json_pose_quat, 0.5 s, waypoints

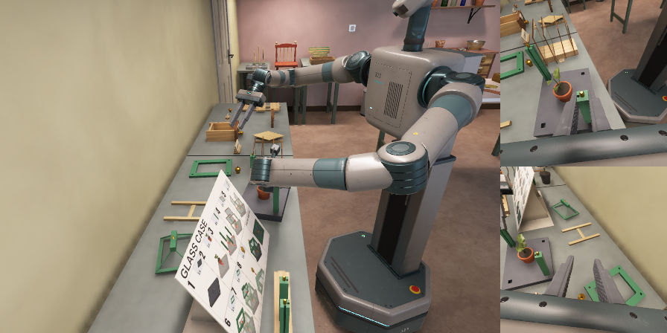R 640 -289 257, 63 44 -64, 58 -82 0, 40. L 593 58 145, -41 -64 -65, -84 54 0, 19. Base. Camera 936 887 724, -25 -84 -49, -95 30 -4
{"right": {"position": [0.640, -0.289, 0.257], "rotation": [0.128, -0.864, -0.274, -0.403], "gripper": 0.040}, "left": {"position": [0.593, 0.058, 0.145], "rotation": [0.369, 0.435, -0.796, 0.203], "gripper": 0.019}, "base": [0.000, 0.000, 0.000]}

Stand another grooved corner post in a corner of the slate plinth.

{"right": {"position": [0.640, -0.289, 0.256]}, "left": {"position": [0.592, 0.058, 0.134], "rotation": [0.368, 0.434, -0.796, 0.204], "gripper": 0.000}}
